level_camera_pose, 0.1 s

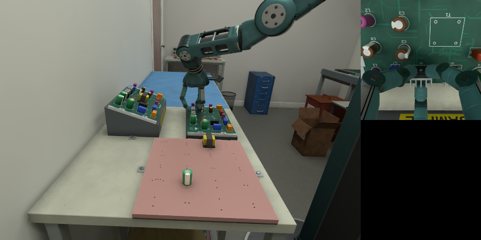R 65 279 766, 1 100 0, -52 1 -85, 18, tips 0 -15 153, 14 8 152, -18 10 153. Base. Camera 1100, 1 40 92, 100 -3 0
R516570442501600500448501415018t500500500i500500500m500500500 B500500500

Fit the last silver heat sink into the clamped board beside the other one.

R516570442501600500448501415023t500498500i502501500m497501500
